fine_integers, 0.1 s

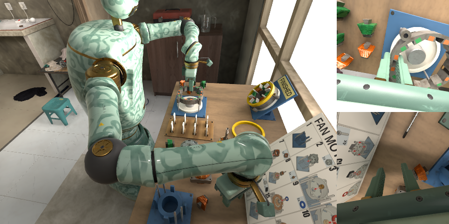R 492 -519 73, -1 1 -100, -86 -50 0, 34. L 412 49 79, 1 1 -100, -17 -98 -1, 13. Base. Camera 357 -752 593, -7 76 -64, 100 4 -7
49195,-51884,7336,-27212,15606,134,3407,41173,4860,7864,-31223,2718,-69,1271,0,0,0

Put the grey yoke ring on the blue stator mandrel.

49156,-51869,7355,-27213,15606,129,3407,41027,4799,8012,-31524,2747,62,14,20,-18,-1
